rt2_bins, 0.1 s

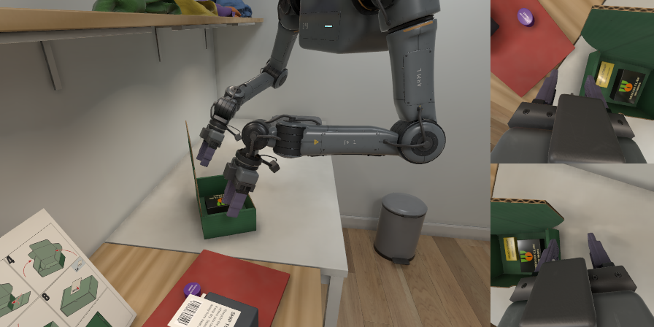R 424 -191 120, 49 10 -86, 7 -99 -8, 58. L 408 174 139, 38 -1 -93, -2 -100 1, 54. Base. Camera 553 844 582, -25 -87 -42, -96 28 -3

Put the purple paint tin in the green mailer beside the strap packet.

0 128 128 128 128 128 128 97 131 146 128 128 124 129 108 128 128 128
